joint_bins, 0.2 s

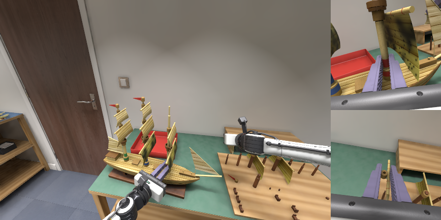R joints 92 63 -110 96 24 -50 -93, 665 -443 213, 81 -30 -51, -33 -94 4, 20. L joints 31 13 -58 79 -42 -8 76, 611 -96 132, 74 -66 -9, -66 -75 0, 15. Torso joints 389. Base. Camera 162 -14 623, 91 -14 -40, -15 -99 0

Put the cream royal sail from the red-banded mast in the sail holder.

107 123 128 109 108 145 145 0 128 128 128 128 128 128 128 0 128 128 128 128
